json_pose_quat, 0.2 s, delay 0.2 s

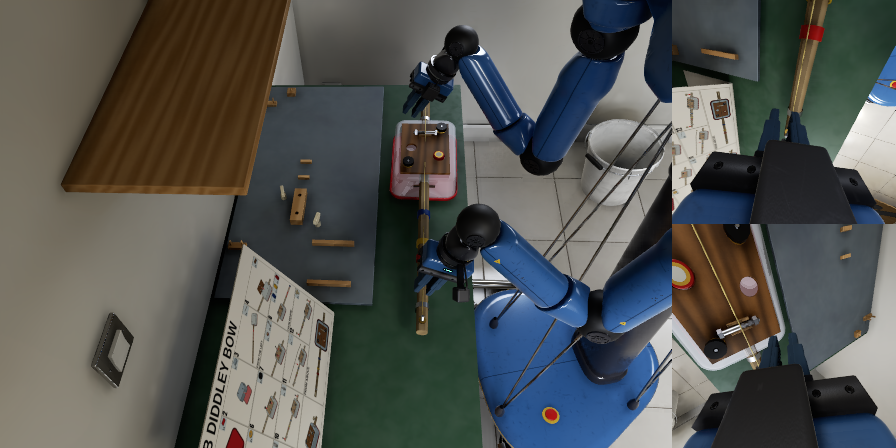R 365 -461 129, 46 -12 -88, 84 -28 47, 15. L 459 34 114, 36 -9 -93, -88 29 -36, 15. Base. Camera 657 607 1142, -4 -60 -80, -98 16 -8
{"right": {"position": [0.365, -0.461, 0.129], "rotation": [0.189, 0.784, 0.571, 0.155], "gripper": 0.015}, "left": {"position": [0.459, 0.034, 0.114], "rotation": [0.120, -0.578, 0.794, -0.142], "gripper": 0.015}, "base": [0.000, 0.000, 0.000]}

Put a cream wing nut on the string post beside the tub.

{"right": {"position": [0.471, -0.427, 0.137], "rotation": [0.170, 0.757, 0.617, 0.130], "gripper": 0.022}, "left": {"position": [0.486, 0.091, 0.137], "rotation": [0.142, -0.574, 0.790, -0.161]}}
